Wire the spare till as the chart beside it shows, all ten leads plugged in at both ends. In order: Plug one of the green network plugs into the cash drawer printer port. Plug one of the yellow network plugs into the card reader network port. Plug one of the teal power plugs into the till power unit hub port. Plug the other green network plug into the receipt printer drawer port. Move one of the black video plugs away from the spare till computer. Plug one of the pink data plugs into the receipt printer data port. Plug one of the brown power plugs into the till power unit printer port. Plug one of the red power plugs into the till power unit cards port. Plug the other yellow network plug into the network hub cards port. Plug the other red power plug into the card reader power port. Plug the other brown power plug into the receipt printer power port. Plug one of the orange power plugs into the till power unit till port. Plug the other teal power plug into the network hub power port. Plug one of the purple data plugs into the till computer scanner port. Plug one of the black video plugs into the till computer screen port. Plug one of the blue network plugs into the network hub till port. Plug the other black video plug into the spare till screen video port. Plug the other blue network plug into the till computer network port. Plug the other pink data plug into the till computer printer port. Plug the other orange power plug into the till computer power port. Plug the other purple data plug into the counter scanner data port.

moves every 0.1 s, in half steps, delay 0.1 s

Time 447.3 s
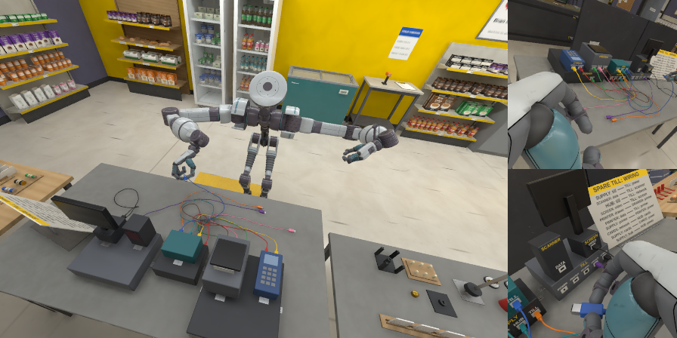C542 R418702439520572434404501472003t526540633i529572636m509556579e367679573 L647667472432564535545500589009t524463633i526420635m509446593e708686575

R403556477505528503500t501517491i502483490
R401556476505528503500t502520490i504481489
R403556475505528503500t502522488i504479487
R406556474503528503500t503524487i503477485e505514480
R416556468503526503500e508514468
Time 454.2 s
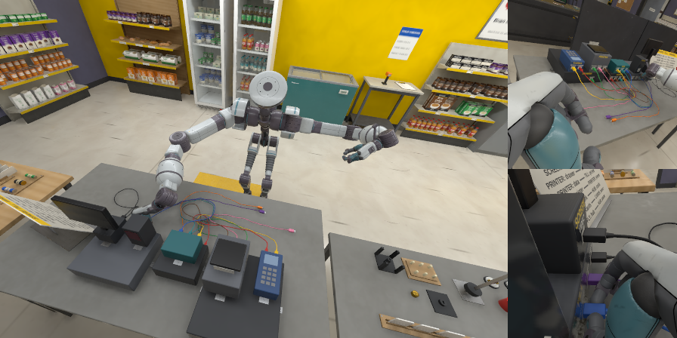C542 R366748387483583446408506539002t522541633i527572636m509556579e394696519 L647667473432564535546500589009t524463633i526420635m509446593e708687575

R496504494
R496504498
R497502501
R499502502
R499502502
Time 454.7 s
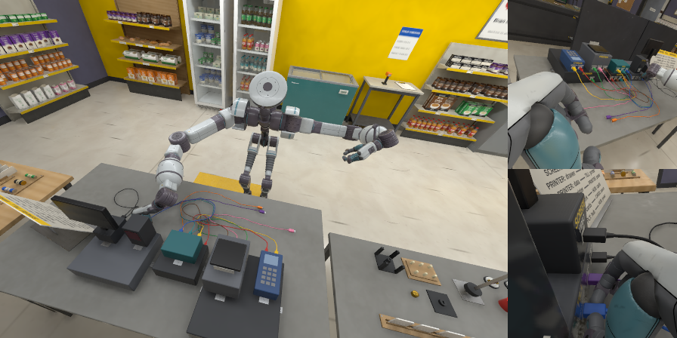C542 R366748387483582446408506538002t522541633i527572637m509556579e394696520 L647667472432564535545500589009t524463633i526420635m509446593e708687575

hold
hold
R500502500t502513494i502487493
R503502499t499500500i500499500
Rt500499500i500501500
hold
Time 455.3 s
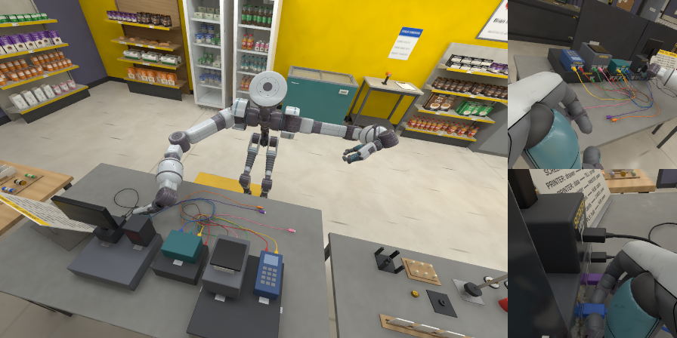C542 R366748388483583446408506538003t523541633i527572637m509556579e394696520 L647667472432564535546500589009t524463633i526420635m509446593e708687575

Rt500499500i500501500
R500500500i500501500e498492499
R502492501t500495500i500505500m500500501
R505480504t501494500i499509499m500499506
R516470509t501496500i499508498m500498509
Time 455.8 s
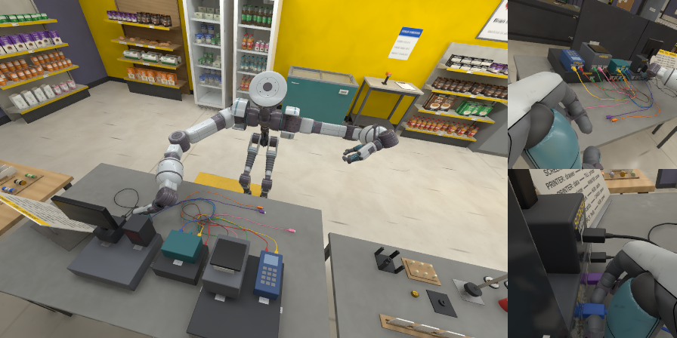C542 R366748388483583447408506538007t523538633i527575637m509556579e394695519 L647667472432564535546500589009t524463633i526420635m509446593e708687575

R527466519t501500500i499503499m500498509
R542462533t501502500i500499499m500500507
R552458550t500502500i500498500m500501505e471482535
R557450568t500502500e464478545
R561446579i500499500e464480550
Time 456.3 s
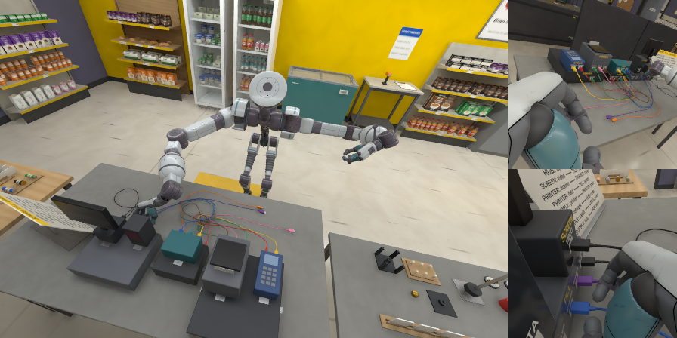C542 R374739394483582446408506538011t524536633i526581635m509554591e389692525 L647667472432564535546500589009t524463633i526420635m509446593e708687575

R571450575501494498500m500500501e468484547
R584460561501486498500e474484537
R599476539501478498500
R609488517499472497500
R615496504497468497500e500502500
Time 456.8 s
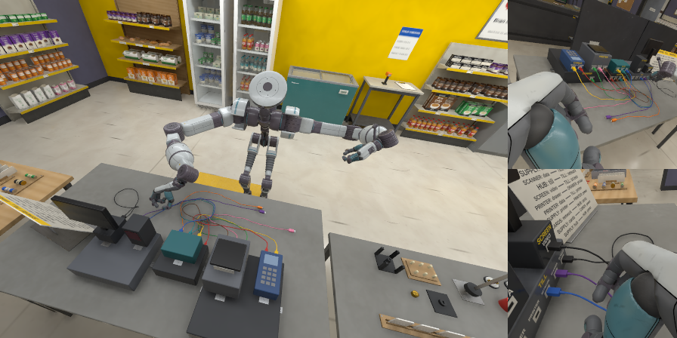C542 R394728410487582444405506531010t524537633i526580635m509554593e382688535 L647667472432564535546500589009t524463633i526420635m509446593e708687575

R617500499496466498500e506504492
R616500496496466498500e507504490
R616502496496466498500e508504488
R614502497496466498500e509506486
R614502495495464497500e512508483
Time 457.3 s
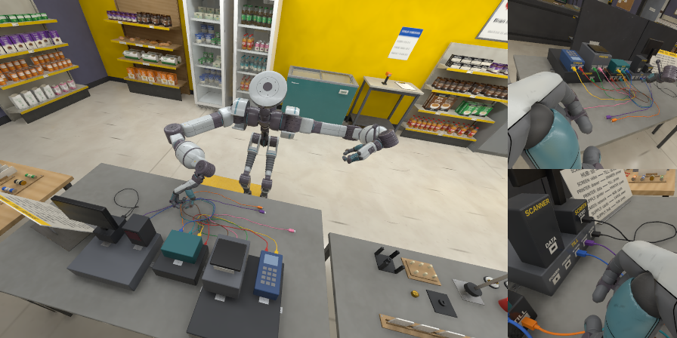C542 R424727410504580440400507503010t524537633i526580635m509554593e383690533 L647667472432564535546500589009t524463633i526420635m509446593e708687575

R614502495495464496500e512510483
R614502495495466497500e517510477
R614500497495466497500e517510477
R614500495495466497500e521508472
R613500495496466498500e521508472
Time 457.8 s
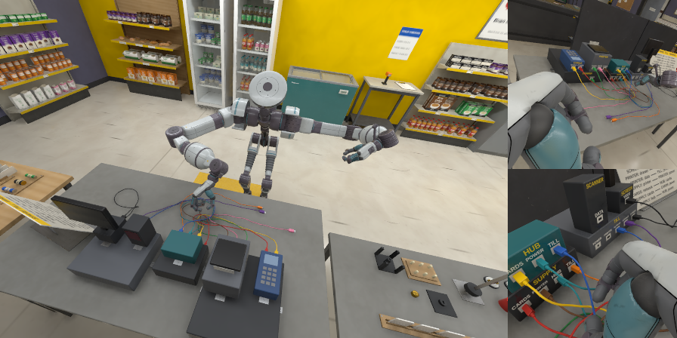C542 R454727408523577441404508473010t524537633i526580635m509554593e387692527 L647667472432564535546500589009t524463633i526420635m509446593e708687575

R614502495496466498500e526510468
R613500495495466497500e525510470
R614500495495466497500e528510467
R613500493495466497500e531508466
R613500493495466497500e535508463
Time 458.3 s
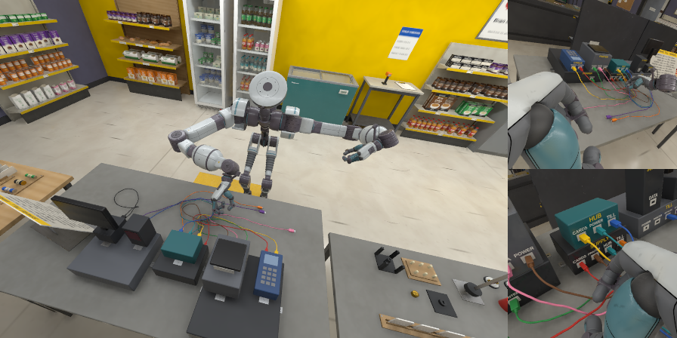C542 R483727407540575447416507446010t524537633i526580635m509554593e394694519 L647667472432564535546500589009t524463633i526420635m509446593e708687575

R613500493495466497500e534510465
R613500495495466497500e536508464
R613500493495466497500e539506463
R613500493495466497500e544506461
R615500494495466497500e547508460
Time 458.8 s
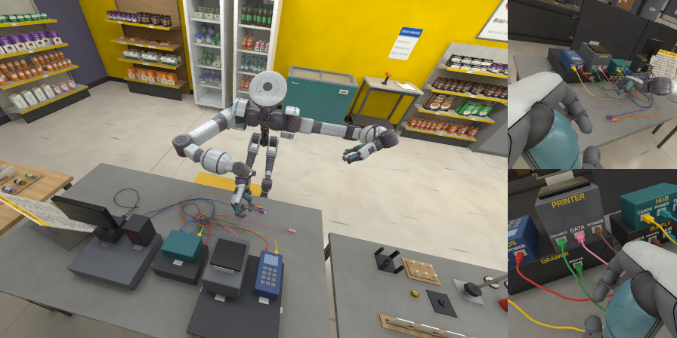C542 R513727406555573458435505424010t524537633i526580635m509554593e404696509 L647667472432564535546500589009t524463633i526420635m509446593e708687575

R613500493495466497500e549506461
R614500491495466497500e554506459
R612502490495466497500e556504460
R607516492496470498500e557510462
R596530491496474498500e556518469
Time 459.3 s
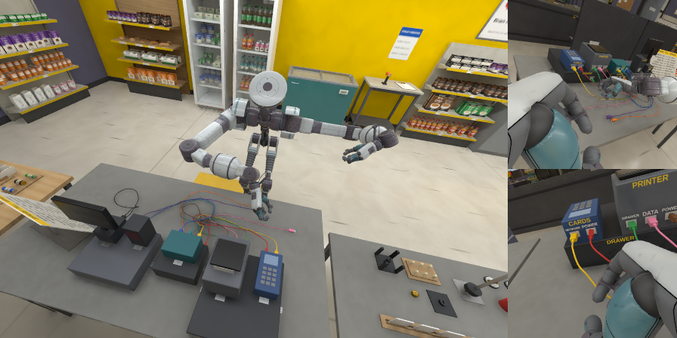C542 R543727404566571473461502408010t524537633i526580635m509554593e417697498 L647667472432564535546500589009t524463633i526420635m509446593e708687575

R577552491496482498500e550532477
R554564492496490498500e541542488
R532564493e528542495
R518548495
R505530498
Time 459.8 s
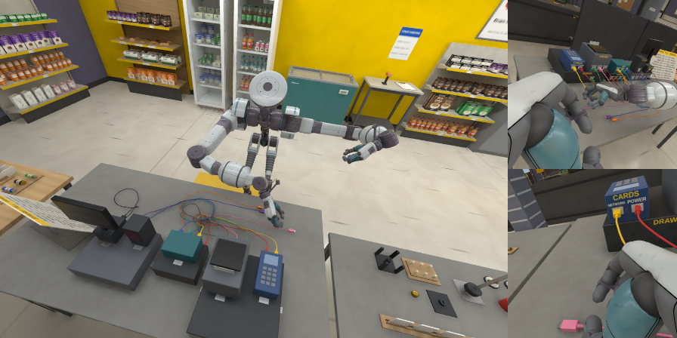C542 R561741402569570482474500403010t524537633i526580635m509554593e430705493 L647667472432564535546500589009t524463633i526420635m509446593e708686575

hold
hold
hold
hold
R518508495t500496500i499503500
R534518487
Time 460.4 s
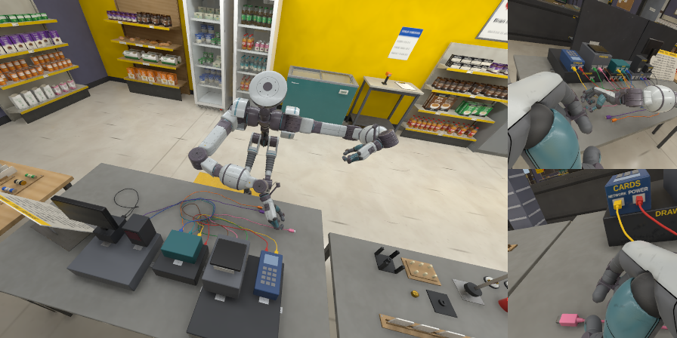C542 R562743402569570481474500403010t524537633i526580635m509554593e430706493 L647667472432564535546500589009t524463633i526420635m509446593e708686575

R551526484500502500500e550518481
R552530482500504500500i500501500e553518480
R547532489
R533534491500502500500
R519528493
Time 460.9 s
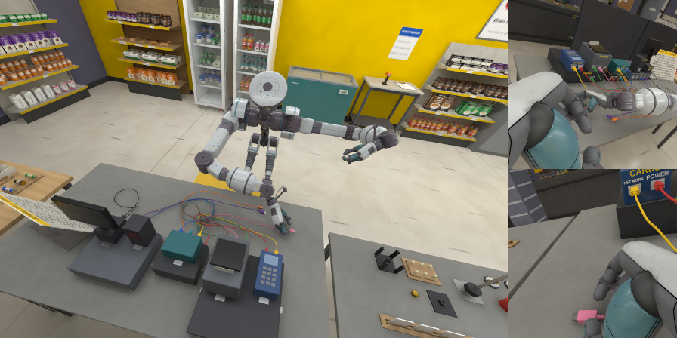C542 R573749399569570481473500404015t524533633i526583635m509554593e441711489 L647667472432564535546500589009t524463633i526420635m509446593e708687575

R511522496
R503514499
hold
hold
hold
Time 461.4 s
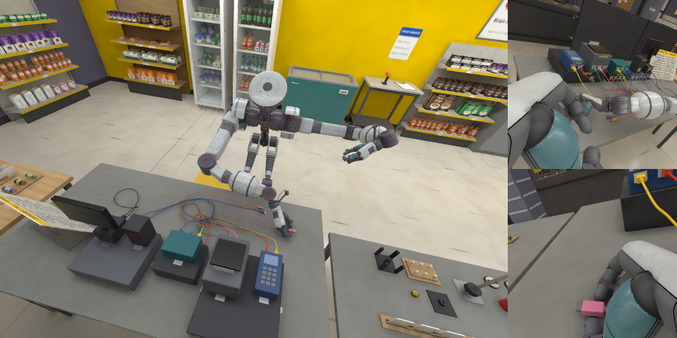C542 R575754398569570480472500404015t524533633i526583635m509554593e444714489 L647667472432564535546500589009t524463633i526420635m509446593e708687575

Rt500503500i500496500
Rt500505500i501495500
Ri501495500
Ri501495500
Ri500495500
Rt499501500i500495500
